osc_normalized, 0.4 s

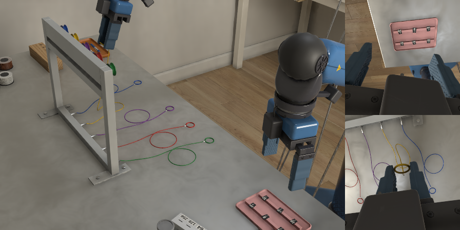R 699 -185 203, 31 9 -95, 29 -96 0, 25. L 475 393 181, 0 0 -100, 0 -100 0, 94. Camera 874 980 733, -25 -80 -55, -96 29 1

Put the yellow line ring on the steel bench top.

[-0.330, -0.131, -0.410, -0.068, 0.216, 0.001, 0.59, 0.000, 0.000, 0.000, 0.000, 0.000, 0.000, -1.00]
